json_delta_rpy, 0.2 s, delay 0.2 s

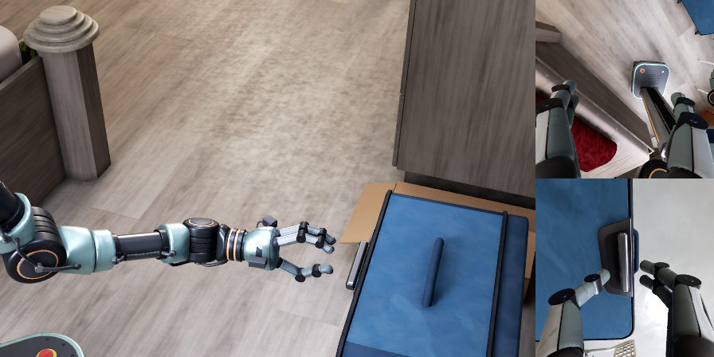R 647 -308 740, 81 -58 0, 0 0 100, 41, tips 0 -30 145, 12 29 146, -12 29 146. L 314 327 1155, 0 0 -100, 0 -100 0, 126, tips 0 75 145, 12 -74 147, -12 -74 147. Camera 128 -1213 1706, 33 73 -60, 91 -41 0

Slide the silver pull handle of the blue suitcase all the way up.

{"right": {"position": {"x": 11.2, "y": -11.2, "z": -0.7}, "grip": 0.17, "thumb": {"thumb_x": 0.0, "thumb_y": 5.4, "thumb_z": -1.0}, "index": {"index_x": 0.0, "index_y": -5.1, "index_z": -1.0}, "middle": {"middle_x": 0.0, "middle_y": -5.1, "middle_z": -1.0}}, "left": {"position": {"x": 0.3, "y": -0.1, "z": -0.1}}}
